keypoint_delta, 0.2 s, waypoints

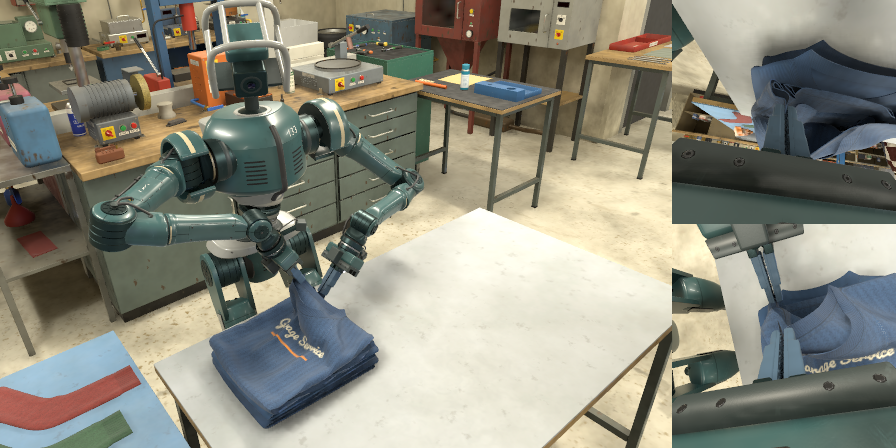R -125 751 1111, 38 88 28, 61 -1 -80, 3. L -67 831 1166, -55 71 -43, 61 0 -79, 2. Base. Camera 1724, -2 48 88, 100 4 0

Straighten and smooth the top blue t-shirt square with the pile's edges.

R500500500503500497497500504 L489498504498501505504501498 B500500500
